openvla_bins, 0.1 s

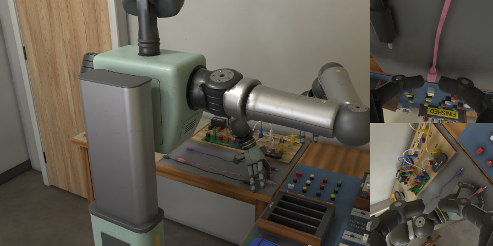R 418 -25 1437, -7 37 93, 21 91 -35, 16, tips 0 -18 129, 23 103 129, 0 16 131, -23 98 133. L 326 224 1556, 47 88 3, 48 -28 83, 17, tips 0 18 129, 23 -96 135, 0 -16 131, -23 -103 129. Base. Camera 849, -3 -91 -40

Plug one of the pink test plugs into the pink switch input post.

128 128 128 128 128 128 32 128 128 128 128 128 128 128 128 128 128 128 128 128 130 129 128 128 128 33 128 128 128 128 128 128 128 128 128 128 128 128 128 128 128
